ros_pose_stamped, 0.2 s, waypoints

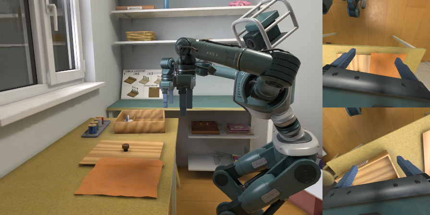R 499 -21 152, 0 0 -100, 0 100 0, 110. L 319 427 222, 0 0 -100, 0 100 0, 110. Base. Camera 159 1307 410, 27 -94 -20, -96 -27 -2
right_pose: {position: {x: 0.4987, y: -0.0214, z: 0.1522}, orientation: {x: 0.000, y: -1.000, z: -0.001, w: 0.000}}
right_gripper: {position: 0.1100}
left_pose: {position: {x: 0.3191, y: 0.4272, z: 0.2224}, orientation: {x: 0.000, y: 1.000, z: 0.000, w: 0.000}}
left_gripper: {position: 0.1100}
base: {forward: 0.0000, left: 0.0000, turn_left: 0.000}

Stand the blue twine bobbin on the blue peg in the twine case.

right_pose: {position: {x: 0.4982, y: -0.0210, z: 0.1526}, orientation: {x: 0.000, y: -1.000, z: 0.000, w: 0.000}}
left_pose: {position: {x: 0.3186, y: 0.4276, z: 0.2225}, orientation: {x: 0.000, y: 1.000, z: 0.000, w: 0.000}}
base: {forward: 0.1365, left: 0.0918, turn_left: 0.307}
